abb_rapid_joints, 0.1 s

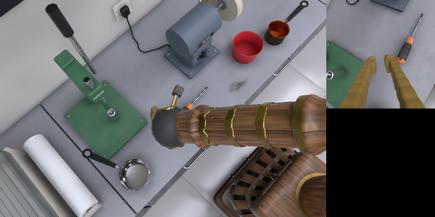R joints -31 10 122 -35 39 112, 667 249 113, 38 -20 -90, -78 -60 -20, 22. Camera 425 416 968, 28 -20 -94, -70 -71 -5
MoveAbsJ [-30.7,10.2,122.1,-35.4,38.9,111.8], vmax, fine, tool0;
g_MoveTo 22.3;

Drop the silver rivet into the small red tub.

MoveAbsJ [-33.1,10.1,123.9,-46.5,36.5,116.5], vmax, fine, tool0;
